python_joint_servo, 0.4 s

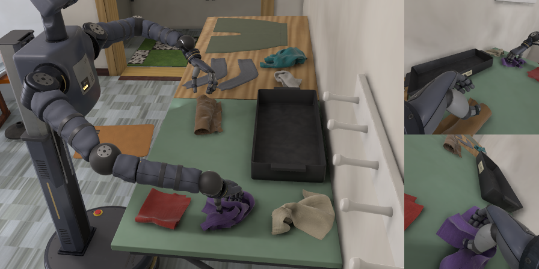R joints 62 34 -64 40 108 -67 -80, 652 -285 21, 1 5 -100, 34 94 5, 38, tips 15 20 125, 21 73 125, 4 73 126, -13 74 122, -28 76 109. L joints 52 74 -60 112 97 -37 21, 507 222 182, -8 -57 -82, -96 26 -9, 42, tips 15 -18 125, 21 -76 126, 4 -76 126, -13 -76 122, -27 -78 109. Torso joints 703. Base. Camera 801 -1345 1019, -16 82 -55, 99 15 -6
right.servo_j([1.087, 0.593, -1.119, 0.695, 1.893, -1.167, -1.390])
right.gripper.move(0.038)
right.move_thumb(0.015, 0.020, 0.125)
right.move_index(0.021, 0.073, 0.125)
right.move_middle(0.004, 0.073, 0.126)
right.move_ring(-0.013, 0.074, 0.122)
right.move_little(-0.028, 0.076, 0.109)
left.servo_j([0.909, 1.284, -1.051, 1.950, 1.696, -0.640, 0.369])
left.gripper.move(0.042)
left.move_thumb(0.015, -0.018, 0.125)
left.move_index(0.021, -0.076, 0.126)
left.move_middle(0.004, -0.076, 0.126)
left.move_ring(-0.013, -0.076, 0.122)
left.move_little(-0.027, -0.078, 0.109)
torso.move(0.703)
base.move(0.000, 0.000, 0.000)

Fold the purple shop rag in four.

right.gripper.move(0.021)
right.move_thumb(0.015, 0.028, 0.125)
right.move_index(0.021, 0.065, 0.125)
right.move_middle(0.004, 0.063, 0.126)
right.move_ring(-0.013, 0.066, 0.122)
right.move_little(-0.028, 0.068, 0.109)
left.move_thumb(0.015, -0.019, 0.125)
left.move_little(-0.027, -0.077, 0.109)
